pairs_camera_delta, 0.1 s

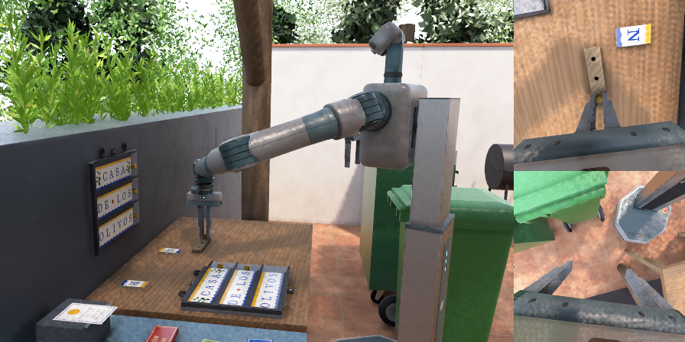R 478 -38 2078, -2 98 18, -56 14 -82, 128. L -201 244 1610, -1 98 18, -99 -3 14, 14. Base. Camera 1367, 1 -98 -18

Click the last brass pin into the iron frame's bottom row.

R: position x=+0 y=+0 z=+0 | L: position x=+1 y=-12 z=-3 rotation rx=+0.1 ry=+0.0 rz=+0.1 grip=-14 | base forward=+0 left=+0 turn_left=+0.0
